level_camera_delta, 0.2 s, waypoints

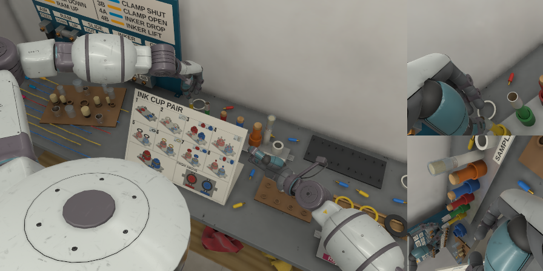R 146 869 611, -82 -26 51, 5 86 50, 11, tips 24 36 133, 26 80 136, 9 55 93. L -41 895 888, 0 100 1, -55 1 -83, 13, tips 21 -41 153, 34 -74 155, 9 -75 154. Base. Camera 1059, 0 80 61, 100 -1 0

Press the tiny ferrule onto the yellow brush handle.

R500500500500500500499t500501500i500500500m500500500 L500502500500500500492t500496500i500506500m500505500
